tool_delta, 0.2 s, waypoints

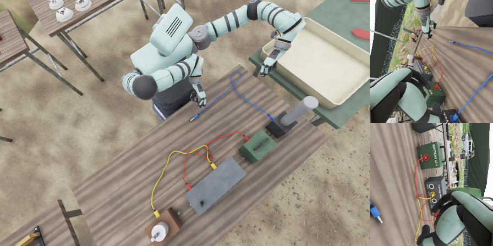R -19 772 395, -43 83 -37, 64 -1 -77, 18, tips 14 18 91, 14 61 92, 6 36 62. L 334 688 497, 22 94 -27, 79 -1 62, 19, tips 13 -17 90, 14 -61 92, 5 -37 62. Base. Camera 944, -9 93 35, 100 10 0

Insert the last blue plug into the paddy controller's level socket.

R509501494500499500501t500500500i500500500m500500500 L501511504501501500499t500500500i499501500m500500500 B500502500
